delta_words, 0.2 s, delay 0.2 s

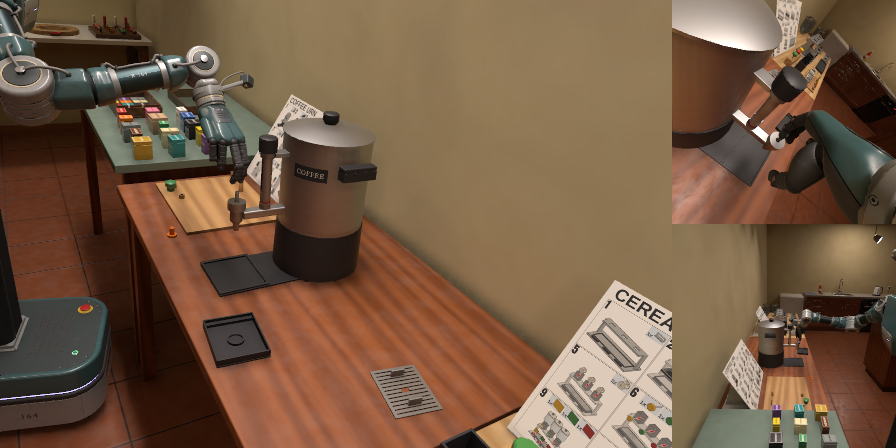R -181 416 1025, 0 100 0, 62 0 -78, 51, tips 14 14 124, 24 80 125, 6 80 125, -10 40 66, -21 39 59. Base. Camera 656, 5 45 89, 99 -12 0

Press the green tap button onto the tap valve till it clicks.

R left 54 down 33 away 87 ccw 6 close 1t499499500i500500500m500500500r500500500l500500499 B500500500
